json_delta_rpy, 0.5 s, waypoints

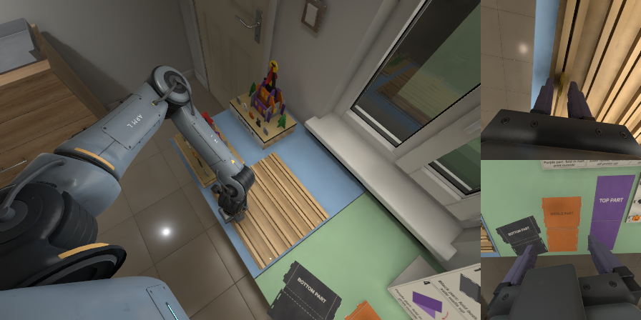R 370 -385 254, 0 0 -100, 0 -100 0, 94. L 299 187 41, -1 0 -100, 99 -15 -1, 27. Base. Head 47 63. Camera 203 47 842, 31 34 -89, 74 -68 0

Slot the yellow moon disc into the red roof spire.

{"right": {"position": {"x": 0.1, "y": 0.0, "z": 0.9}}, "left": {"position": {"x": 0.0, "y": 0.0, "z": 4.0}, "rotation": {"roll": 0.3, "pitch": -0.4, "yaw": 0.1}, "grip": 0.00}}
